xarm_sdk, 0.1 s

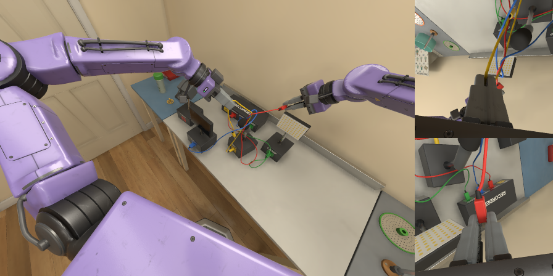R 640 -100 330, 29 57 -77, 40 66 64, 11. L 494 101 386, 15 -74 -65, 92 35 -18, 3. Base. Camera 118 29 710, 54 22 -81, 38 -92 0
right.set_servo_cartesian([639.9, -100.5, 330.2, 140.4, -2.0, 150.2])
right.set_gripper_position(98)
left.set_servo_cartesian([493.9, 101.0, 385.8, -164.4, 47.3, 122.2])
left.set_gripper_position(27)
base.move(0.0, 0.0, 0.0)

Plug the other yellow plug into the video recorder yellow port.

right.set_servo_cartesian([639.7, -101.6, 330.4, 140.4, -1.9, 150.2])
right.set_gripper_position(4)
left.set_servo_cartesian([475.5, 139.9, 383.1, -166.1, 44.3, 109.0])
left.set_gripper_position(0)
base.move(-0.1, 0.0, 0.0)
